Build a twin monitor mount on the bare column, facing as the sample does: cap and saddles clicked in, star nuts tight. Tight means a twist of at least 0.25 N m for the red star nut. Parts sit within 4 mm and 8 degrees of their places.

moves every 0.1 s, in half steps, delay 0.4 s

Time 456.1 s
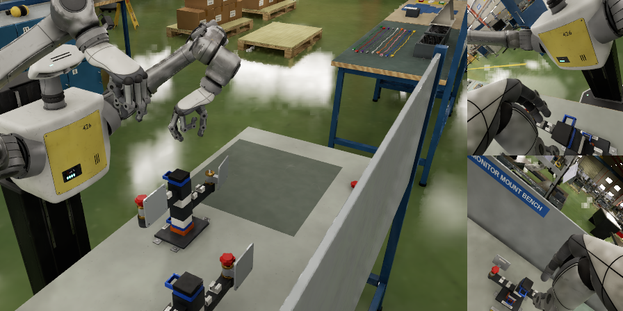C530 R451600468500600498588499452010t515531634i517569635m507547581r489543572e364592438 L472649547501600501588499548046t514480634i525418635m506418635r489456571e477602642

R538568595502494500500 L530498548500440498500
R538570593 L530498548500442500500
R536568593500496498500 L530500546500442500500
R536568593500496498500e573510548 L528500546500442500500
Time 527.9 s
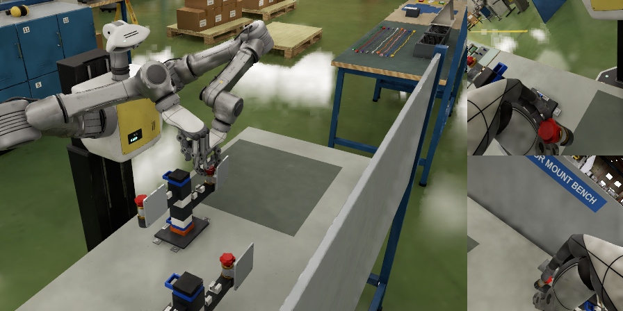C530 R477647504500600500586501450010t515532634i517570635m507547580r489544571e372614486 L482697574515598509583483553036t514477634i526425636m507425635r489456571e523609657

L499500506502608499500t501478495i498512497m500510497r500500497e498546436
L499500506500612498500t501477494i498515497m500511496r500500497
L501498506500612498500t502474492i498516495m500512495r500500497e486526437
L503500507500612498500t502474492r500500497
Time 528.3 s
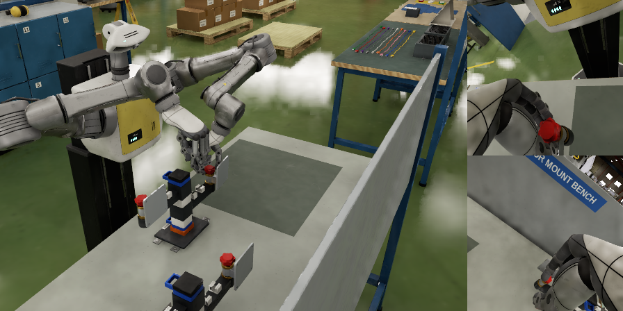C530 R477647504500600500586501450010t515532634i517570635m507547580r489544571e372614486 L482697574517598499598483499033t514475634i526425635m506426635r489456568e526620649

L503500507500612498500t501474492i498516495r500499497e482518446
L505500505500612498500t501474493r500499497
L505498503500612498500t501474492m500511496r500499497e479488466
L505500503500610498500t501474492r500499498e477472474
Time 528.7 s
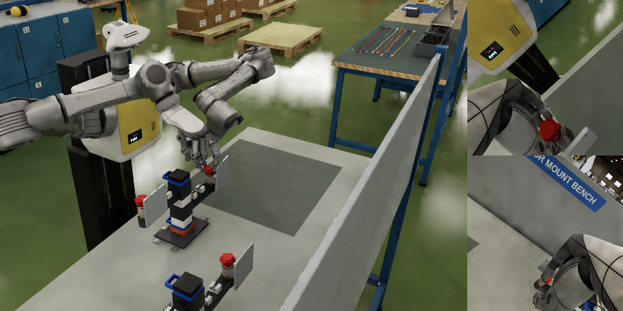C530 R477647504500600500586500450010t515532634i517570635m507547580r489544571e372614486 L482697574511598486564482425032t515474634i525425635m506427635r489456565e524626637

L503500503501608496500t501474492e485482484
L501500502500590498500t501474492m501511496r500498499e487472495
L502498500500568500500t500474492
L502498500500538500500t500475492
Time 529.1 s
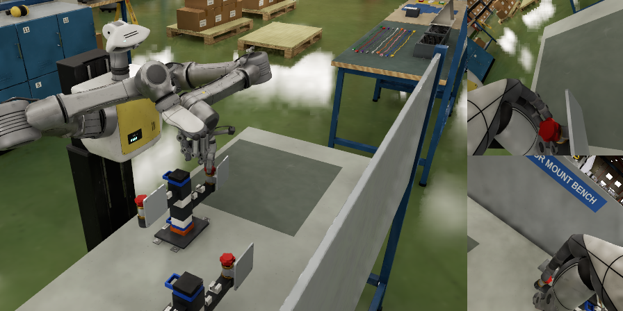C530 R477647504500600500586501450010t515532634i517570635m507547580r489544571e372614486 L482697574497598482486482403032t515474634i525425635m506427634r489455561e520625630

Lt499482495i499512497m500507497
Lt499480495i499513497m500508497
Lt499477494i498514497m500509497
Lt499481495i498511497m500508497
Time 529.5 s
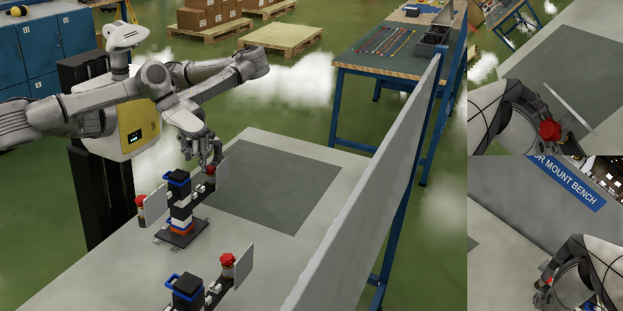C530 R477647504500600500586501450010t515532634i517570635m507547580r489544571e372614486 L482697575489598486439483423032t515474634i525425635m506427635r489453560e519621630

Lt500494499i499504499m500503499
L500500502498496500500t500501500i500500499m500499500
Li500499500
L498500501500492500500t500501500m500499500
L498498501502482499500i500499500
L498498501502468499500t500503500i500498500m500498500e490490489
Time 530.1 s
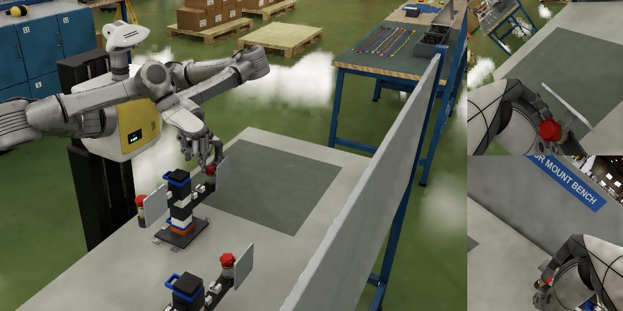C530 R477647504500600500586501450010t515532634i517570635m507547580r489544571e372614486 L482697575489599487439483423033t514475634i526425635m506427635r489453560e519621630

L498498501504450499500t499504500i500496500m500496500
L498498501507434497500t500503500i500497500m500496499
L498498501509420498500m500497500r500501503
L496498501508412500500r500501505e495496495
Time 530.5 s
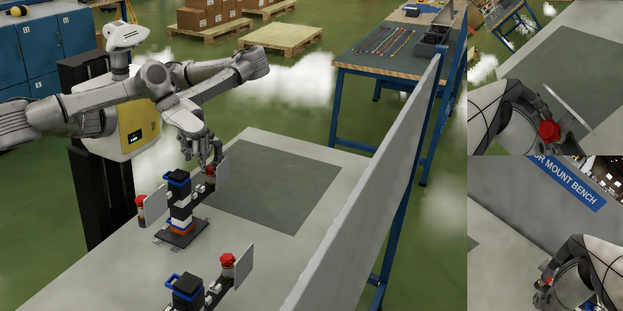C530 R477647504500600500586501450010t515532634i517570635m507547580r489544571e372614486 L482697574492599486446484417037t514477634i526423635m506424635r489453560e518620629

L498498501508410502500r500501506
L500498500507412504500m501499500r500501506e507500512
L500498502507428504500r500502505
L500498502505446503500r500502504
